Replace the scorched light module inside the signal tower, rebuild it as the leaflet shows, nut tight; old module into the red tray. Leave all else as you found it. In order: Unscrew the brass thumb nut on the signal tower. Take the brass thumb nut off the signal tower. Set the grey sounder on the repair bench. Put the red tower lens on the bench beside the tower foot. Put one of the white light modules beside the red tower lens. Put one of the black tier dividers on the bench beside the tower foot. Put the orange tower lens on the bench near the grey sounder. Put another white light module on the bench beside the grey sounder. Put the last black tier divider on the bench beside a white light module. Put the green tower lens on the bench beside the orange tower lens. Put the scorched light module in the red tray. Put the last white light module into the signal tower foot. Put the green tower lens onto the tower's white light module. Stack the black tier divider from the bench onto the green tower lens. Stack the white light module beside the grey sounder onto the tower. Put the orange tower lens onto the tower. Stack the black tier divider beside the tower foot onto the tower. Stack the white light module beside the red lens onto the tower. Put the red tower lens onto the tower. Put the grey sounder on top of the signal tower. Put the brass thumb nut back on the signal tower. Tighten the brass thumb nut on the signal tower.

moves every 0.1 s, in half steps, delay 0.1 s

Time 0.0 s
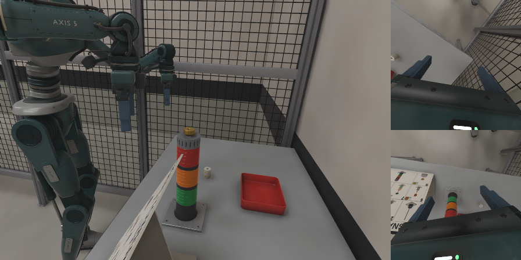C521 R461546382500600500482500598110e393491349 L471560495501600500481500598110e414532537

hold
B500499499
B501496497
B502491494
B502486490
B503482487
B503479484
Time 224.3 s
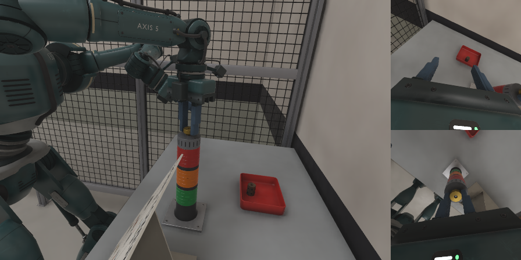C521 R499548376500600499575500434026e435493335 L505545422581557509512500401078e456503491

hold
R500502498500492500510e498496502
R500502498500454500509
R500500498500414500500
R500500500500396500500e504510494
R500500500500392500500
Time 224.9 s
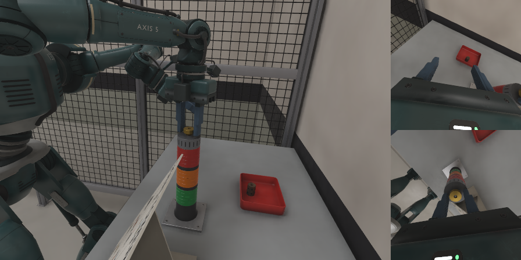C521 R499548375500600500595500469035e436494335 L505545422581557509511500401078e456503491

R500500502500392500500
R500500500500392500500e504510496
R500500500500390500500
R500500500500390500500
R500500500500392500500e504506500
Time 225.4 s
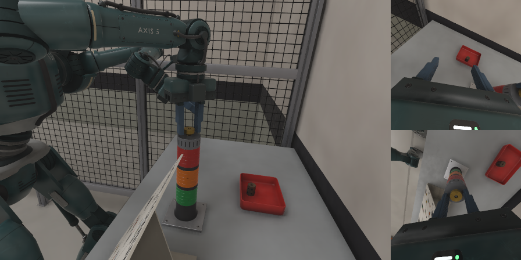C521 R499548376500600500577500564035e437497333 L505545422581557509512500401078e456503491

R500500500500392500500
R500500500498392500500
R500502500498392500500
R500500500500392500500e502504500
R500500500500390500500
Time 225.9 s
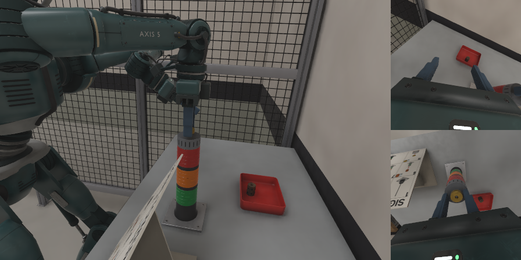C521 R499548376500600500489500599035e437500333 L505545422581557509512500401078e456503491

R500500500500390500500
R500500500500390500500
R500500500500392500500e502504500
R500500502500392500500
R500500502500390500500
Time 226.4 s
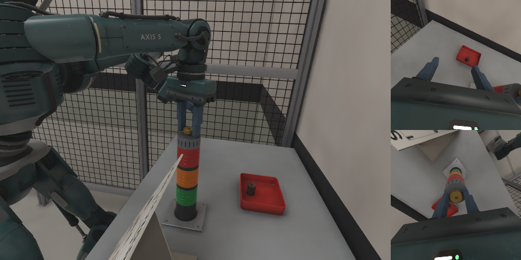C521 R499548375500600500411500545035e438502332 L505545422581557509512500401078e456503491

R500500500500390500500e502506500
R500500500500392498500
R500500500500392498500
R500500500500392500500e502502502
R500500500500392500500
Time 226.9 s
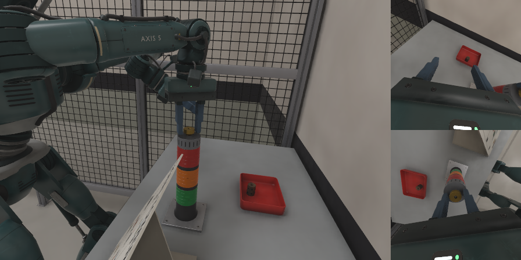C521 R499548376500600500414500449035e438503332 L505545422581557509512500401078e456503491

R500500500500390500500
R500500500500390500500
R500500500500392500500e500504500
R500500500500392498500
R500500500500392498500
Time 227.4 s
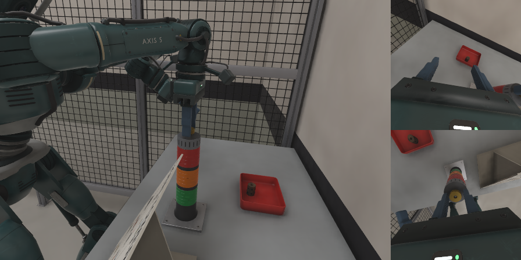C521 R499548376499600500497500400035e439505332 L505545422581557509512500401078e456503491

R500500500500406500465e500502500
R500500500500480500500
R500500500500560500500
R500500500500600500500
R500500500500610500500e500492502
